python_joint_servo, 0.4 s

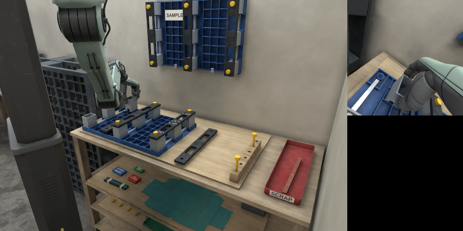R joints -63 33 73 -24 -77 40, 459 588 927, 0 0 -100, 93 37 0, 58, tips 19 16 149, 31 93 150, 8 93 150, -13 48 73. Torso joints 705. Base. Camera -136 -790 1447, 51 76 -40, 83 -56 -3
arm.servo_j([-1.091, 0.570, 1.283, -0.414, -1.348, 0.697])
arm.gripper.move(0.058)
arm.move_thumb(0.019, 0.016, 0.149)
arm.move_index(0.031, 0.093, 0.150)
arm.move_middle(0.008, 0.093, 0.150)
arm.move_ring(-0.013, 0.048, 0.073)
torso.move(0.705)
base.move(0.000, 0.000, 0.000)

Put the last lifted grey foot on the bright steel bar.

arm.servo_j([-1.149, 0.759, 0.952, -0.458, -1.242, 0.812])
arm.gripper.move(0.043)
arm.move_thumb(0.022, 0.055, 0.140)
arm.move_index(0.029, 0.073, 0.146)
arm.move_middle(0.008, 0.074, 0.145)
arm.move_ring(-0.013, 0.050, 0.068)
